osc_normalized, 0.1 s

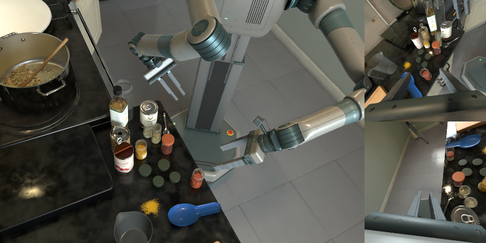R 377 -205 199, 15 65 -75, 50 -70 -51, 25. L 639 -19 197, 0 -68 -73, -95 23 -21, 96. Camera 1240 -211 1178, -60 3 -80, -11 99 12

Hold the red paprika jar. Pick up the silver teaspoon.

[-0.026, -0.007, -0.138, -0.052, -0.034, -0.037, 0.61, 0.012, 0.005, -0.094, -0.058, 0.050, 0.075, -0.50]
